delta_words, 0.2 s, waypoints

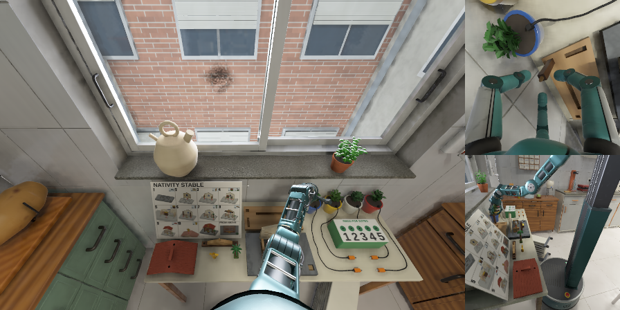R 342 768 489, 10 95 29, -84 24 -49, 46, tips 0 -31 152, 27 15 152, -27 16 152. Base. Head 25 43. Camera 903, 0 68 73, 100 0 0

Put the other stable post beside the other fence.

R right 1 away 1 tipaway 0 close 1t500501500i500500500m500500500 B500500500
